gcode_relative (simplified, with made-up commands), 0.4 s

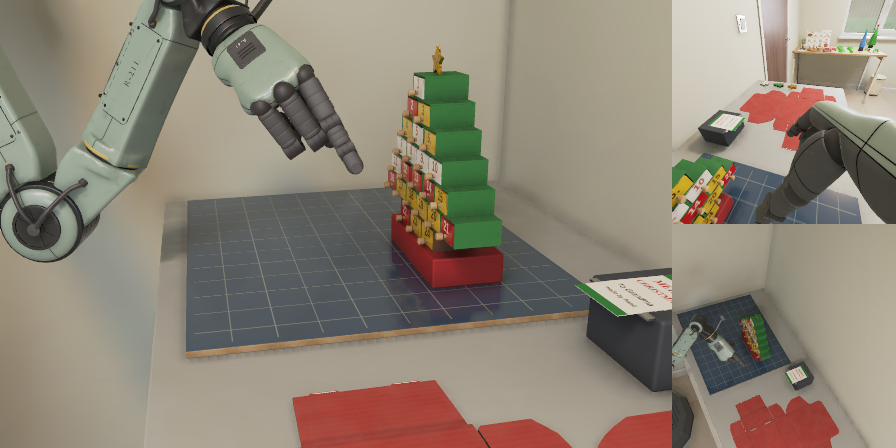R 551 -202 205, 57 -2 -82, -4 -100 0, 80, tips 19 -11 148, 19 123 149, 7 52 90, -13 48 80. Base. Camera 375 -938 363, 22 93 -31, 97 -23 -1

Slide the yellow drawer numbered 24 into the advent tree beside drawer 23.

G91 G1 X-3.4 Y-2.5 Z6.2 A0.0 B0.0 C0.0 S82.6
